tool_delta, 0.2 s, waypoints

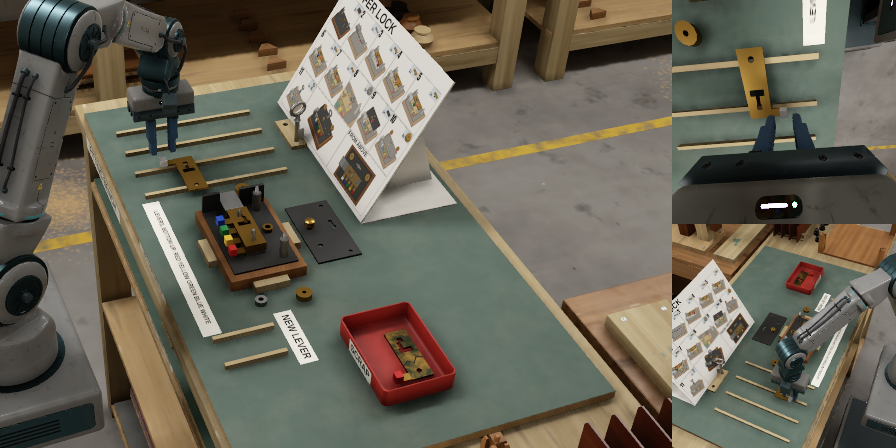R -250 1159 1706, 0 100 -1, -92 -1 -39, 24. Base. Camera 2104, 4 61 79, 100 -6 0

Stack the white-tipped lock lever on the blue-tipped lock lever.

R501500504500500500500 B500500500
